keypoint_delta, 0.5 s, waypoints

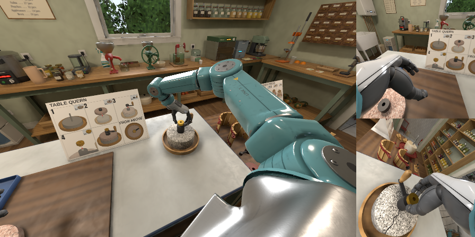R 15 411 489, 0 100 0, 99 0 -15, 35, tips 15 22 125, 24 71 125, 6 71 125. L -464 360 102, 36 77 53, 83 0 -55, 57, tips 15 -11 125, 24 -83 126, 6 -84 125. Base. Head -42 38. Camera 556, 0 62 78, 100 0 0

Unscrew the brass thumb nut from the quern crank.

R500500500521500497479500503t501520495i499489498m500489497 L500500500504500497496500502t500500500i500500500m500500500 E501500
